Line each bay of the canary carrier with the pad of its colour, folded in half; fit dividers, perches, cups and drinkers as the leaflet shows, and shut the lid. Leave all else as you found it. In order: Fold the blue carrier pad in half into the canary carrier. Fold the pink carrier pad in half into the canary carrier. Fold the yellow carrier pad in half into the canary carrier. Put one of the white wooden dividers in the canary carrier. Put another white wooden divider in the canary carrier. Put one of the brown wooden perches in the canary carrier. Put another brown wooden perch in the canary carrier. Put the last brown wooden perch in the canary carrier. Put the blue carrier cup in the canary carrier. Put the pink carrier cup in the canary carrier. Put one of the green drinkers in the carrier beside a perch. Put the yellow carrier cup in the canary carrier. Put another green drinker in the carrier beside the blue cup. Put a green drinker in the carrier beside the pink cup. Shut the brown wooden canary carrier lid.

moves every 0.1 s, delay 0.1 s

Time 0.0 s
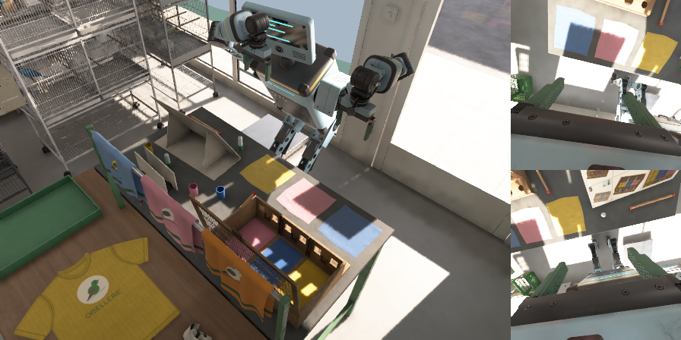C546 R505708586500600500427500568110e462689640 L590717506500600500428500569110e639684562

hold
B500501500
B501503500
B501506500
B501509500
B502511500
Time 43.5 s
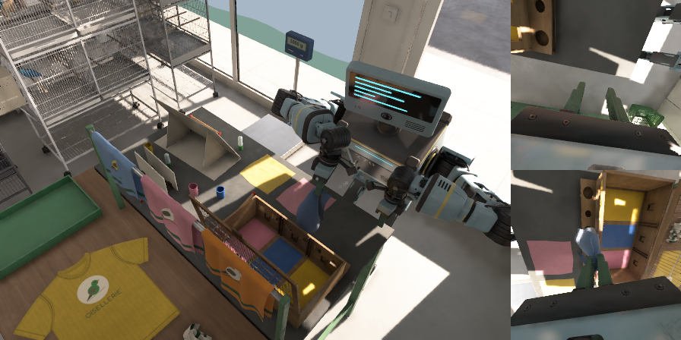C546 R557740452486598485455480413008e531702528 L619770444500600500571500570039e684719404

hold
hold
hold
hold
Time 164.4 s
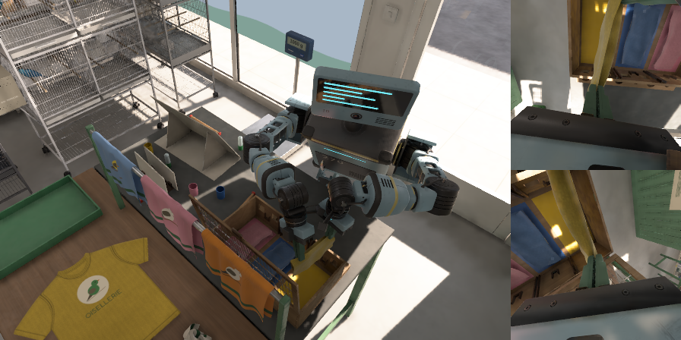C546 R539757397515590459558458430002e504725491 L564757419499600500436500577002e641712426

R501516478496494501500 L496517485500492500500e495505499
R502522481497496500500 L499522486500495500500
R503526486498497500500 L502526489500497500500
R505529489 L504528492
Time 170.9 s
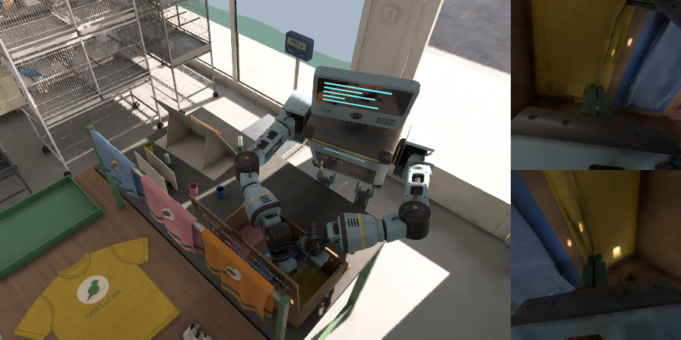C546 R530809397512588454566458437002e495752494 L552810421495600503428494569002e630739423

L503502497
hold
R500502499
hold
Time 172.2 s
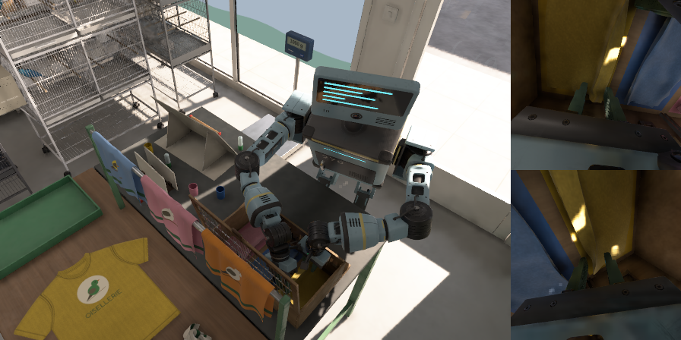C546 R530807397512588454566458437031e495751494 L553808421496600504428494569031e631738423

R501479500 L500480500
R500474500 L500475500
R500473500 L500473500e502484501
R500473500e500492499 L501473501e502483502
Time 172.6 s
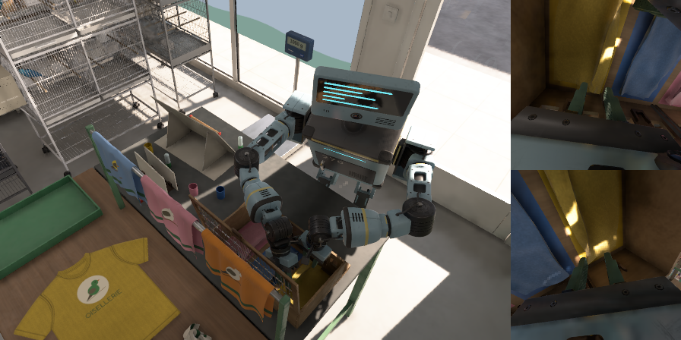C546 R530798397512588454566458437031e495747494 L553799421496600504428494569031e631734423

R501473501e500487500 L501473501e502486503
R501473501e500482501 L502474501e502487502
R501473501e500483502 L502473502
R502474501 L502473502
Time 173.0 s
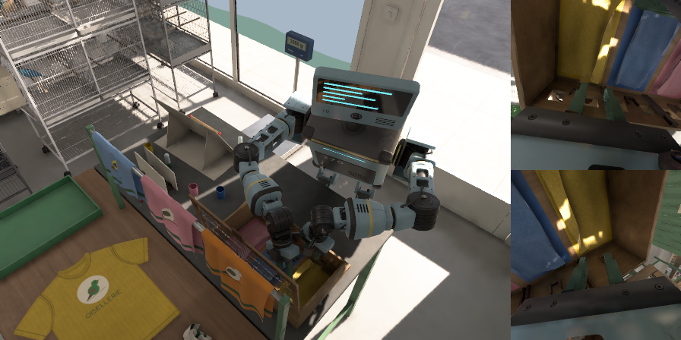C546 R530786397512588454566458437031e494740495 L553787421496600504428494569031e632727424

R502474501 L501474502
R501474501 L501474502
R501479501 L502480502
R501486501 L501486501
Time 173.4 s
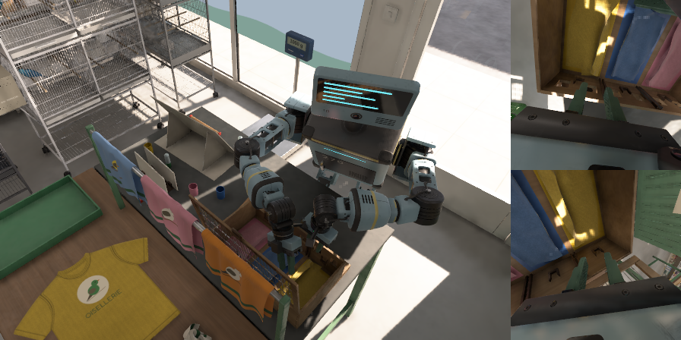C546 R530774398512588454566458437031e495735495 L554775422496600504428494569031e633722425

R500494500 L500494500
L500498500
R500500500 L500500500
hold
L500501500500500500497
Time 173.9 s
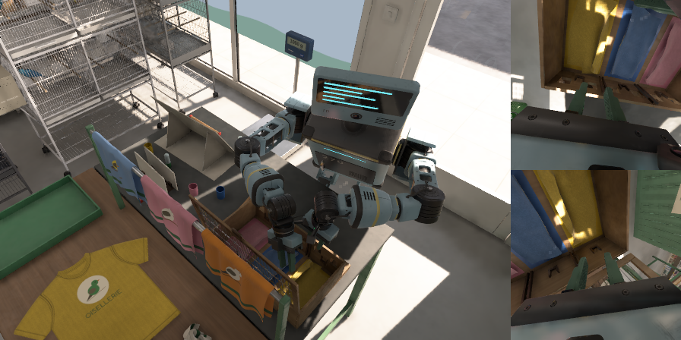C546 R531772398512588454566458437031e495733495 L554773422496600504428494569031e633720425

R496500504 L499506499499500499500
R493499508 L497511498
R489498512 L495517497498500498500e492503502
R488498514 L494521496497500497500
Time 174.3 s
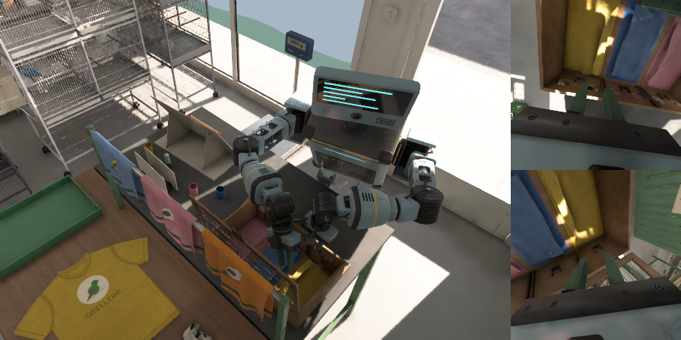C546 R530772399512588454566458437031e493733496 L554774422497600503428496569028e632722425

R486498516e484496515 L494521495
R486498516 L493521494
R487498516 L493521492
R488499517 L493522493
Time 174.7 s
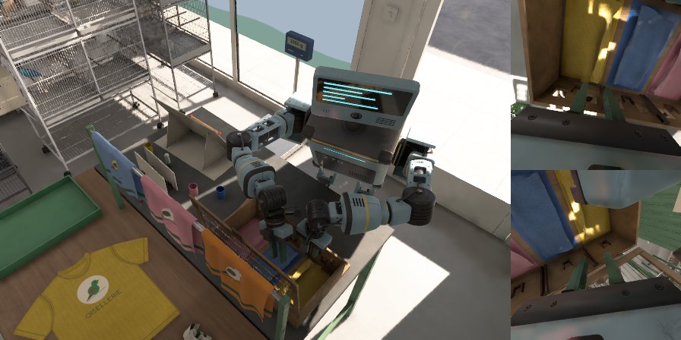C546 R523771406512588454566458437031e487732503 L551784420500600500428499569028e628725426

R488498517 L494521494
R489498518 L495522495
R489498518 L498523497
R489498517 L499522499
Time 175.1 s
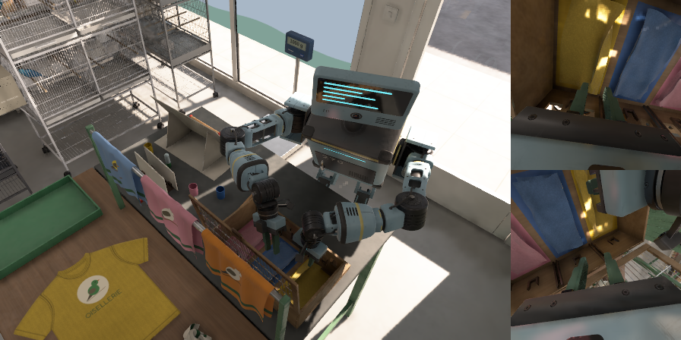C546 R518770414512588454566458437031e481733510 L548794417500600501428499569028e625731426

R491499513 L500517500
R494500509 L500512500
L500506500e498498501
R500500501 Le498496501
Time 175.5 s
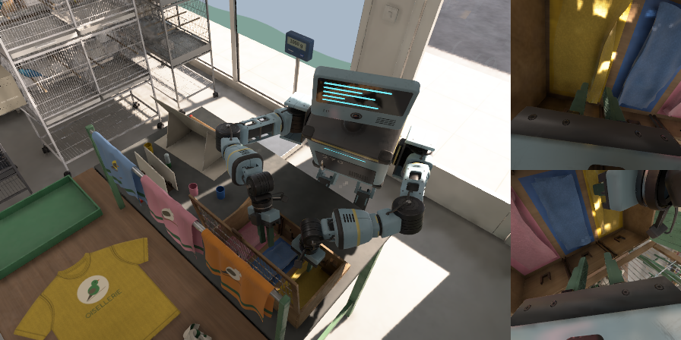C546 R514769420512588454566458437031e476733516 L548802417500600500428499569028e624736425

hold
hold
hold
hold
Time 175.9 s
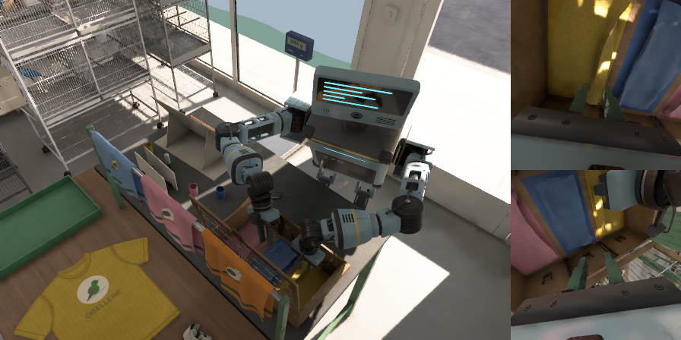C546 R514769420512588454566458437031e476733516 L548802417500600500428499569028e624735426

L500502498500500500514
L500504496500500500525
L501506496
L502508498
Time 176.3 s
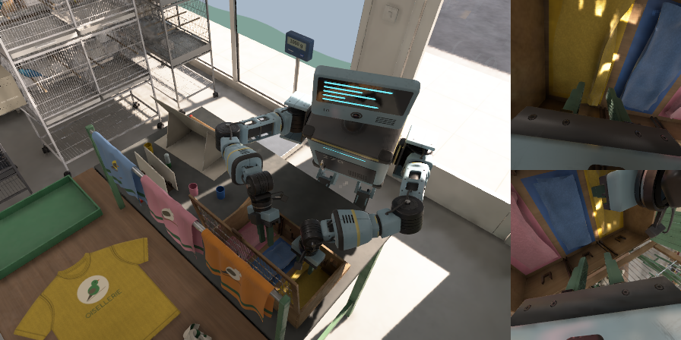C546 R514769420512588454566458437031e476733516 L548803416500600501428499569048e624735426

L501509499
L500509500
L500508501
L500508500
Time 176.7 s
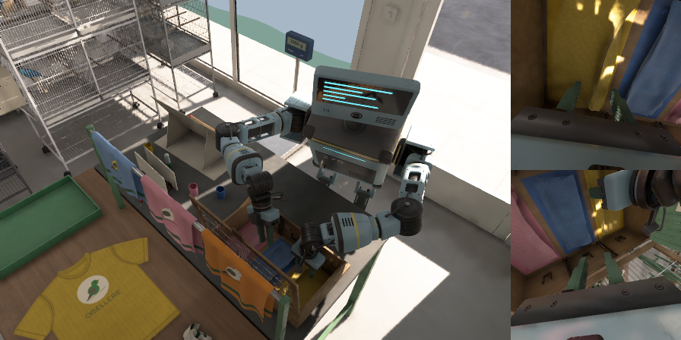C546 R514769420512588454566458437031e476733516 L549806415499600500428499569053e624737425

L500506500
L500505500
hold
hold
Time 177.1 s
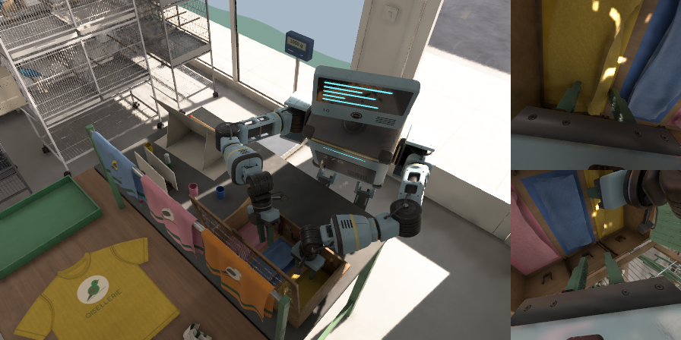C546 R514769420512588454566458437031e476733516 L549809415500600500428499569053e624739425

L500500500500500500460
L500500500500500500460
L500500500500500500460
L500500500500500500467
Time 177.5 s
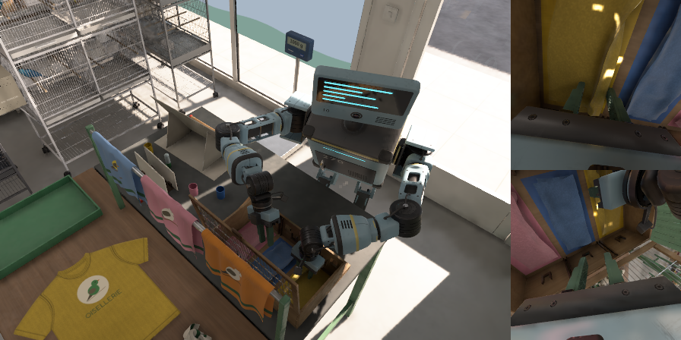C546 R514769420512588454566458437031e476733516 L549810415500600500428499569034e624739425

hold
hold
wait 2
L500499500
L500497500500500500519
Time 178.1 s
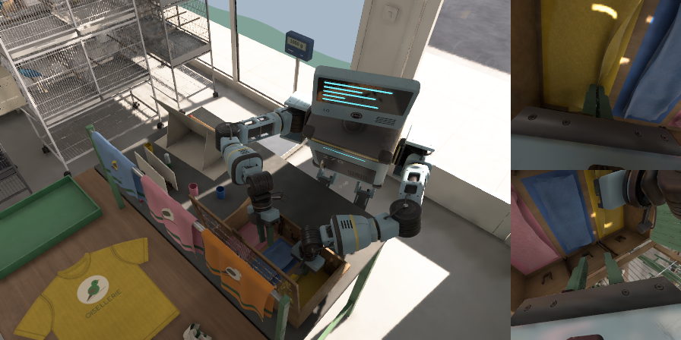C546 R514769420512588454566458437031e476733516 L549810415500600500428499569003e624739425

hold
hold
hold
L500499500
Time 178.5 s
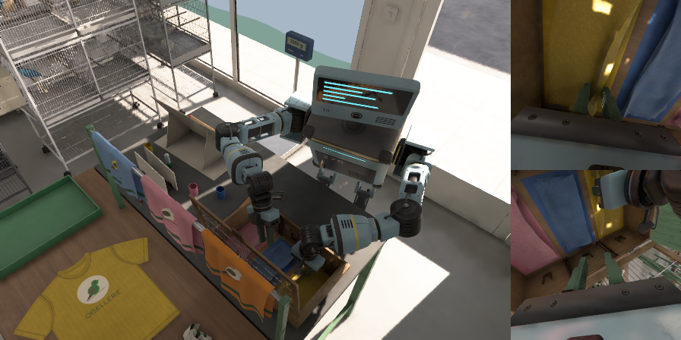C546 R514769420512588454566458437031e476733516 L549809415499600500428499569022e624739425

L499494499
L498488498
L497485497
L497484495
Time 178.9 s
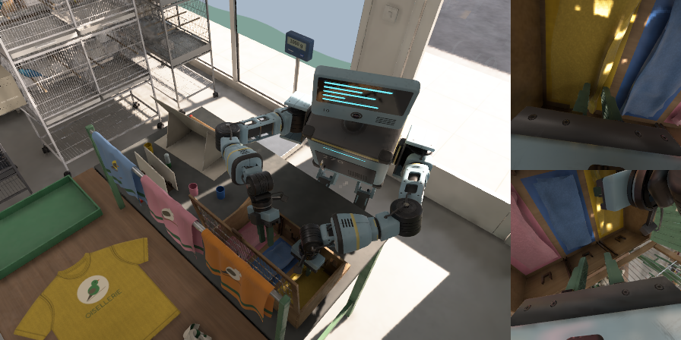C546 R514769420512588454566458437031e476733516 L548806415500600501428499569022e624738425

L495487493
L494491493
L496496496
hold
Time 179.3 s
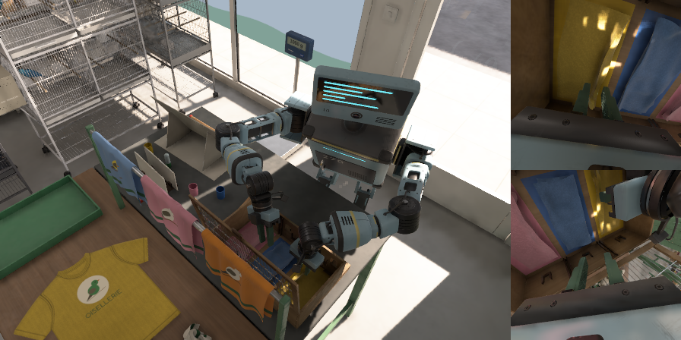C546 R514769420512588454566458437031e476733516 L546801412499600501428499569022e622736427

hold
hold
Re501489503 L500500499
Re502481503
Re503479504 Le500498501
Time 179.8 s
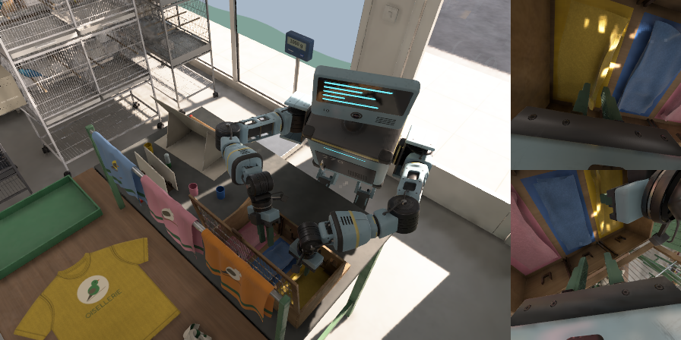C546 R514770420512588454566458437031e476731516 L546800412500600500428499569022e621736427

Re504480502
Re504481503
Re504484502
hold
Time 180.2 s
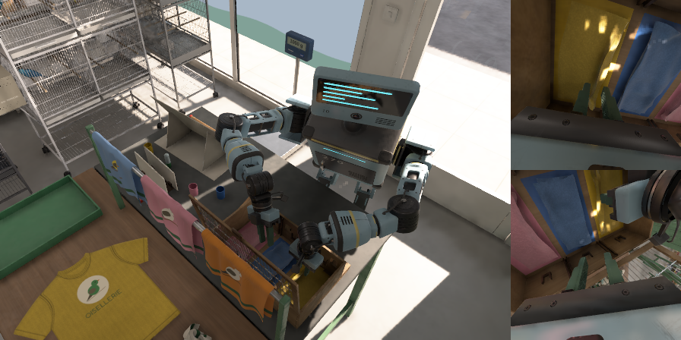C546 R514770420512588454566458437031e478722517 L546800412500600500428499569022e621735427

hold
hold
L501492500
L502483501500500500504
